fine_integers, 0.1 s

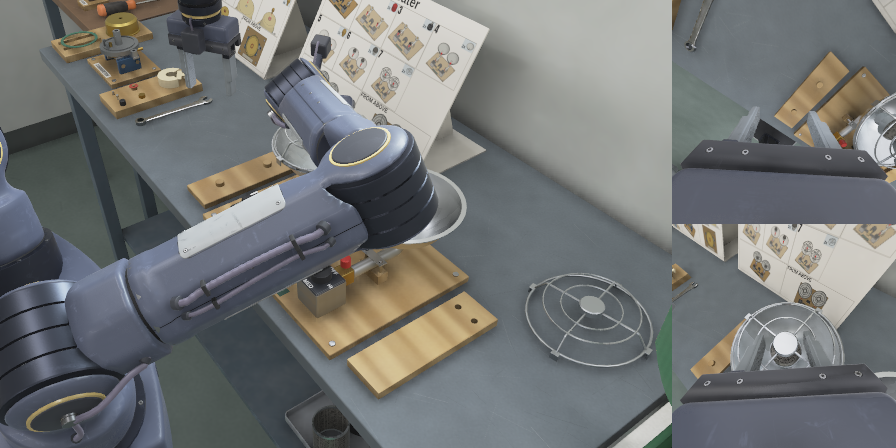R 584 107 154, 54 51 -67, 70 -72 2, 54. L 488 319 164, 0 1 -100, 55 -83 -1, 68. Base. Camera 39 -691 765, 44 62 -65, 81 -58 -1
58407,10728,15429,-24386,-9981,-10882,5420,48784,31877,16390,-29994,-9067,23,6771,0,0,0

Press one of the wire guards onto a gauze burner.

58332,10834,15441,-24362,-9972,-10875,5449,48789,31878,16379,-29988,-9065,24,6771,10,-8,-3
